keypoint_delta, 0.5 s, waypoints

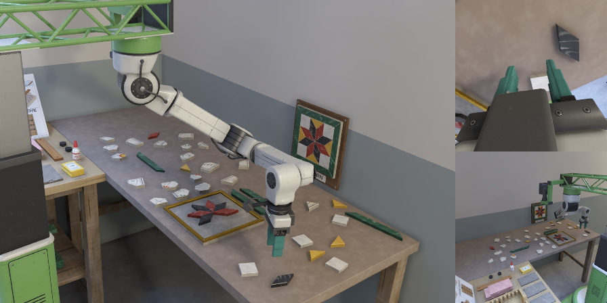R 176 826 1229, 0 100 1, 18 1 -98, 47. Base. Camera 897, 2 40 92, 100 -5 0

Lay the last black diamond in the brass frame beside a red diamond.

R532524433496501496508500499 B500500500
